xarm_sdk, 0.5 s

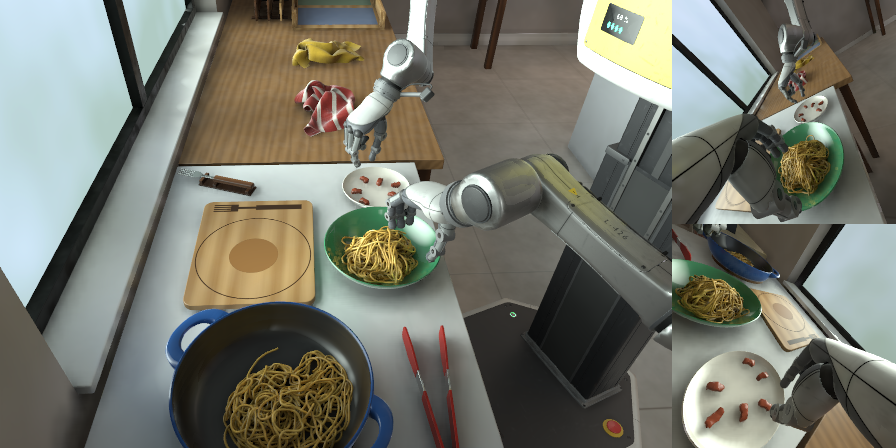R 358 -394 68, 0 0 -100, 98 20 0, 14, tips 15 29 134, 16 72 135, 7 47 81, -11 43 72. L 430 -44 144, 4 -15 -99, -10 98 -15, 65, tips 12 -10 134, 25 -91 135, 7 -91 135, -11 -93 132. Base. Camera 816 466 705, -31 -69 -65, -92 40 2
right.set_servo_cartesian([357.6, -394.5, 68.2, -179.8, -0.1, 101.6])
right.set_gripper_position(119)
right.move_thumb(15.0, 28.9, 134.5)
right.move_index(16.1, 72.2, 135.2)
right.move_middle(6.8, 47.0, 80.5)
right.move_ring(-10.8, 43.4, 71.9)
left.set_servo_cartesian([430.3, -43.9, 143.7, -171.1, 1.5, -174.0])
left.set_gripper_position(534)
left.move_thumb(11.9, -9.8, 133.9)
left.move_index(24.6, -91.0, 135.3)
left.move_middle(6.7, -91.2, 135.4)
left.move_ring(-11.4, -93.0, 131.6)
base.move(0.0, 0.0, 0.0)

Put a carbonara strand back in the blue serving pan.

right.set_servo_cartesian([357.4, -394.9, 68.1, -179.8, -0.2, 101.6])
right.move_thumb(15.0, 28.2, 134.7)
right.move_index(16.7, 73.0, 135.4)
right.move_middle(6.7, 47.4, 80.4)
right.move_ring(-10.8, 43.8, 71.8)
left.set_servo_cartesian([441.5, -126.6, 106.4, -179.8, 0.2, -184.8])
left.set_gripper_position(498)
left.move_thumb(12.8, -12.2, 134.1)
left.move_index(24.6, -89.8, 135.4)
left.move_middle(6.7, -89.2, 135.4)
left.move_ring(-11.4, -90.9, 131.6)
base.move(-0.1, 0.0, 0.0)
